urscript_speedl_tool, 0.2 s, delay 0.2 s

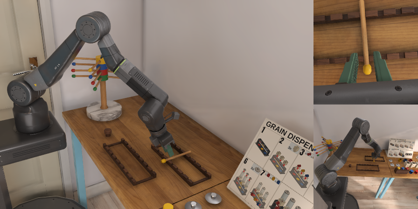R 67 739 1075, 35 92 21, 51 0 -86, 26. Camera 800, 1 44 90, 100 -2 0

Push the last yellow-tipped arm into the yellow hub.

speedl(in_tool([0.060, -0.001, 0.088, 0.00, 0.00, 0.00]), a=5)
rq_move(196)
